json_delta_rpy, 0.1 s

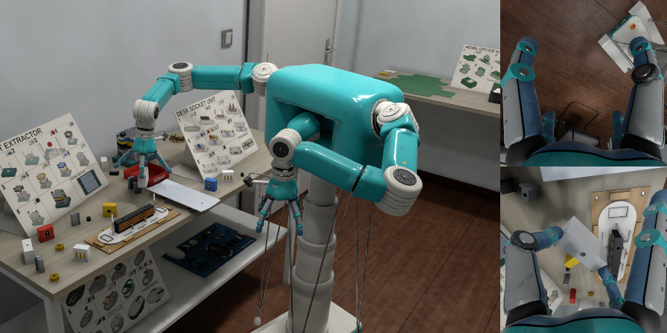R 495 -381 147, 7 -5 -100, 60 80 0, 65, tips 0 -41 123, 89 0 114, 0 37 123, -91 0 113. L 439 224 218, 0 0 -100, 0 -100 0, 126, tips 0 73 123, 73 0 123, 0 -73 123, -73 0 123. Base. Camera 1304 1055 912, -61 -68 -41, -75 66 4

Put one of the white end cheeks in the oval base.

{"right": {"position": {"x": 0.1, "y": 10.2, "z": 7.0}, "rotation": {"roll": 0.2, "pitch": 0.2, "yaw": 8.6}, "grip": 0.39, "ring": {"ring_x": 1.0, "ring_y": 0.0, "ring_z": 1.0}}}
